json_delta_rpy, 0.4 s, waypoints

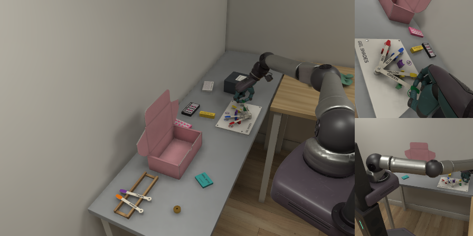R 589 -354 33, -4 -3 -100, 60 80 -5, 2, tips 17 35 105, 18 59 108, 6 44 63, -10 43 56, -22 42 51. Base. Camera -85 689 840, 60 -53 -59, -69 -72 -5

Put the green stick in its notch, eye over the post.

{"arm": {"position": {"x": -0.4, "y": -0.4, "z": -10.1}, "rotation": {"roll": 2.6, "pitch": -0.8, "yaw": -0.6}, "grip": 0.00, "thumb": {"thumb_x": -0.3, "thumb_y": 3.2, "thumb_z": -2.2}, "index": {"index_x": 1.3, "index_y": -4.9, "index_z": -3.1}, "middle": {"middle_x": 0.0, "middle_y": 0.1, "middle_z": 0.0}, "ring": {"ring_x": -0.2, "ring_y": -0.6, "ring_z": -0.1}, "little": {"little_x": 0.3, "little_y": 0.0, "little_z": -0.1}}, "base": {"forward": -0.7, "left": -0.2, "turn_left": 0.0}}
